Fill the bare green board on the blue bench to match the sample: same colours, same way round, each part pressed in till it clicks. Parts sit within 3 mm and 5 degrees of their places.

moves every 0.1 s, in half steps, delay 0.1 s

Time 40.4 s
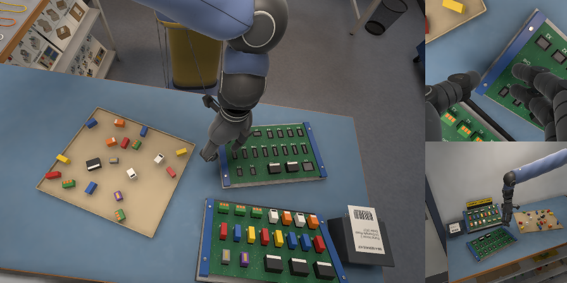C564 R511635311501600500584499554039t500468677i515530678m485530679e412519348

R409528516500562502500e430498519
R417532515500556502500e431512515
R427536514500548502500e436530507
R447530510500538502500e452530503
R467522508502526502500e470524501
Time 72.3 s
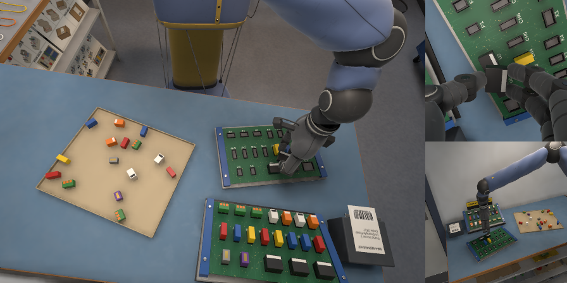C564 R563635306501600502534497594024t500477676i515523678m485523678e466509352

R595522504498452500500
R585524503500458498500
R567522503500466498500e565542503
R547516503498476498500e542538498
R526512503498486498500
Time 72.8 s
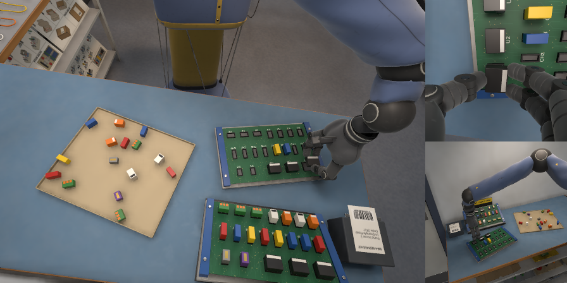C564 R586642306501600503495497600024t500477676i515523678m485523678e491516356

R510504503
hold
R500496502
hold
hold
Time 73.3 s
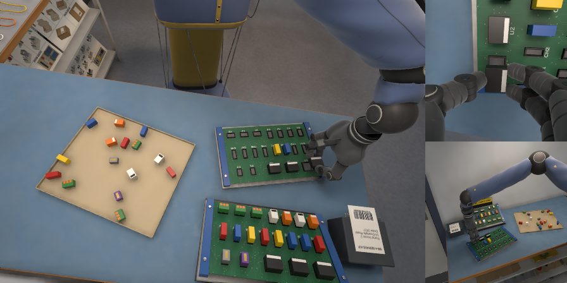C564 R589643306501600502491498600024t500477676i515523678m485523678e494518356

hold
R496498502
R496500502
hold
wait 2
R496508502
